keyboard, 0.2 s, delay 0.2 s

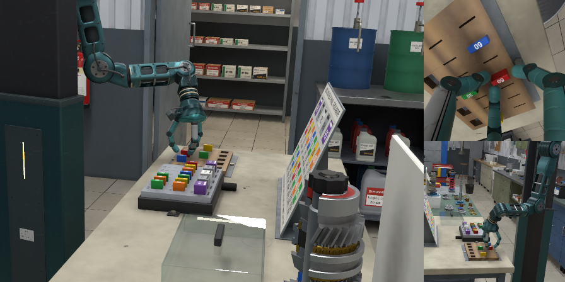R -52 436 1602, 0 100 0, -38 0 93, 30, tips 0 -16 153, 32 19 152, -14 8 152. Base. Camera 480, 1 25 97, 100 -5 0

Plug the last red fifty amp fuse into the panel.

> f1 x1 thumb 0 3 1 middle 2 -1 0
